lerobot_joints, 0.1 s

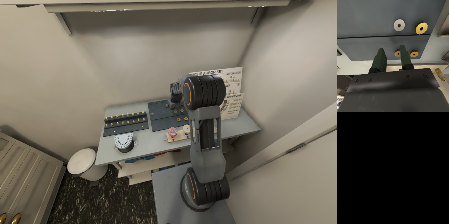R joints 4 30 101 0 49 -11, 524 -30 76, 0 0 -100, 13 -99 0, 34. Torso joints 488. Base. Camera 16 148 664, 65 -16 -75, -24 -97 0
{"j1.pos": 3.8, "j2.pos": 29.8, "j3.pos": 100.9, "j4.pos": 0.3, "j5.pos": 49.5, "j6.pos": -11.4, "grip.pos": 36, "t1.pos": 488.0, "forward.pos": 0.0, "left.pos": 0.0, "turn_left.pos": 0.0}

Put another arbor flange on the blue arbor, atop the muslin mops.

{"j1.pos": 5.0, "j2.pos": 36.3, "j3.pos": 93.2, "j4.pos": 0.2, "j5.pos": 50.1, "j6.pos": -6.8, "grip.pos": 36, "t1.pos": 488.0, "forward.pos": 0.0, "left.pos": 0.0, "turn_left.pos": 0.0}
